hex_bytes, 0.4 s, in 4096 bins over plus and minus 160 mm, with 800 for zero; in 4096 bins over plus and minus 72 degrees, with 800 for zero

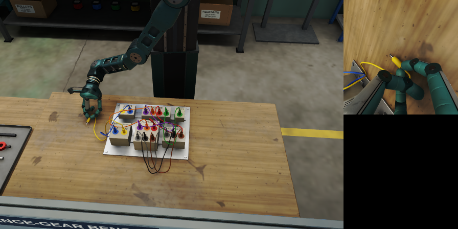R -393 1012 816, -12 77 -63, 15 64 75, 16, tips 0 30 106, 9 5 148, -8 5 148. Base. Camera 1866, 0 77 63, 100 0 0

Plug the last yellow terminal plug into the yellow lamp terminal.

80073F70C800800800FD38008017FD800800800800800800800800800
